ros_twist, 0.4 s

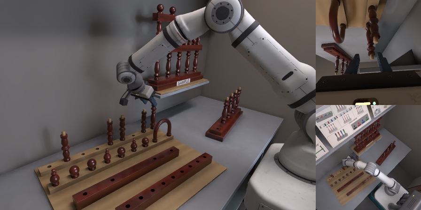R 661 51 180, 7 -69 -72, 100 9 1, 44. Base. Camera 94 684 494, 59 -72 -36, -76 -65 6

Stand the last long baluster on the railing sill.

twist: {linear: {x: 0.016, y: -0.006, z: -0.010}, angular: {x: 0.00, y: 0.00, z: 0.00}}
gripper: {position: 0.044}
cmd_vel: {linear: {x: 0.000, y: 0.000}, angular: {z: 0.000}}
